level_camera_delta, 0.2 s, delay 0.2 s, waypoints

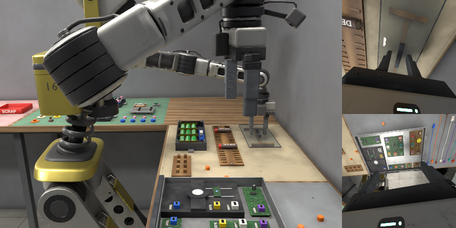R 114 134 548, 0 100 0, 7 0 -100, 110. L 325 420 1195, 0 100 0, 100 0 -6, 40. Base. Camera 449, -1 27 96, 100 3 0

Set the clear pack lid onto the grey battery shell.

R500500499 L500500500499500500460 B500500500
